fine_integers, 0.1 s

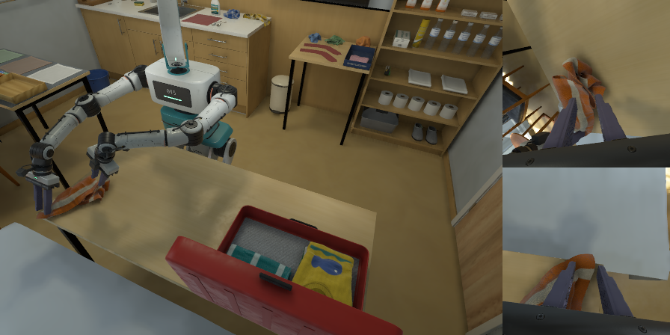R 755 -278 24, 45 -1 -89, 0 -100 1, 39. L 582 -108 119, 9 -49 -87, 23 86 -46, 34. Base. Camera 1075 787 968, -68 -27 -69, -40 92 3
75505,-27821,2432,30491,1,7338,3921,58206,-10772,11885,3050,28899,-7417,3377,0,0,0

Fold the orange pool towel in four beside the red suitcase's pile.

75505,-27820,2232,30487,-5,7336,3921,58205,-10774,11879,3050,28900,-7418,3377,-24,0,0
